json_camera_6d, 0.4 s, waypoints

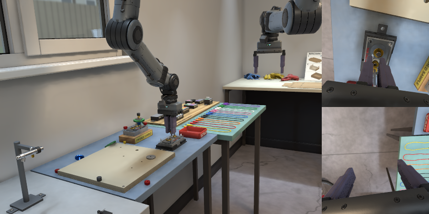R 460 -156 1255, 6 98 21, -91 -4 40, 94. L 43 99 1262, 5 98 21, -85 -7 52, 15. Base. Camera 1239, -6 -98 -21
{"right": {"position": [0.460, -0.156, 1.255], "rotation": [-0.402, 0.217, -0.889, -0.914, -0.036, 0.404], "gripper": 0.094}, "left": {"position": [0.043, 0.099, 1.262], "rotation": [-0.522, 0.205, -0.828, -0.852, -0.070, 0.519], "gripper": 0.015}, "base": [0.000, 0.000, 0.000]}

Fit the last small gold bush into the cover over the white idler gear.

{"right": {"position": [0.460, -0.156, 1.255], "rotation": [-0.402, 0.217, -0.890, -0.914, -0.036, 0.404], "gripper": 0.094}, "left": {"position": [0.048, 0.110, 1.282], "rotation": [-0.521, 0.206, -0.828, -0.852, -0.071, 0.518], "gripper": 0.000}, "base": [0.000, 0.000, 0.000]}
